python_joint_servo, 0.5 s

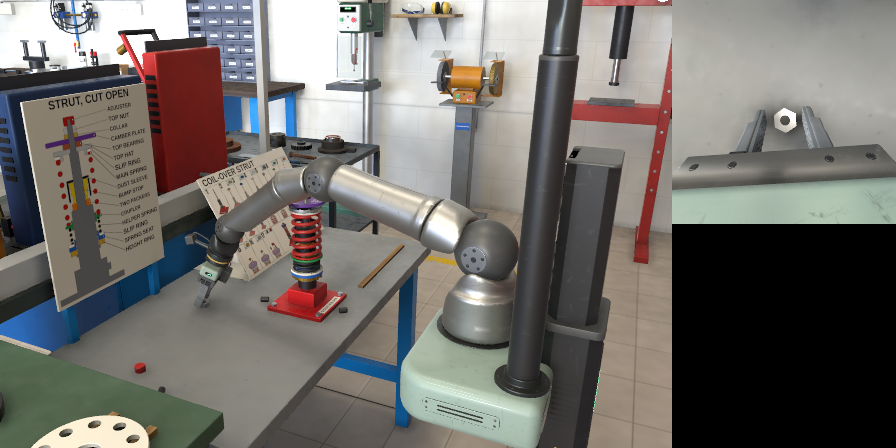R joints 11 73 1 53 19 34 -44, 803 -95 745, 39 13 -91, 33 -94 0, 43. Torso joints 502. Base. Camera -179 1057 1483, 42 -84 -34, -89 -45 -1
arm.servo_j([0.191, 1.270, 0.019, 0.927, 0.336, 0.601, -0.769])
arm.gripper.move(0.043)
torso.move(0.502)
base.move(0.000, 0.000, 0.000)

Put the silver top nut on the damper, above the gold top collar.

arm.servo_j([0.192, 1.287, 0.021, 0.917, 0.336, 0.593, -0.771])
